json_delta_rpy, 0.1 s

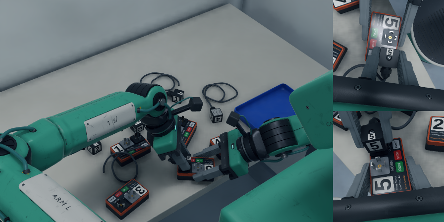R 486 -127 21, 51 64 -57, 78 -63 0, 55. L 499 -91 58, -28 -36 -89, -78 62 -1, 27. Camera -92 432 959, 57 -45 -69, -59 -81 3

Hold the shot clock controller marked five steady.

{"right": {"grip": 0.41}, "left": {"position": {"x": 0.0, "y": 0.9, "z": -2.8}, "grip": 0.00}}
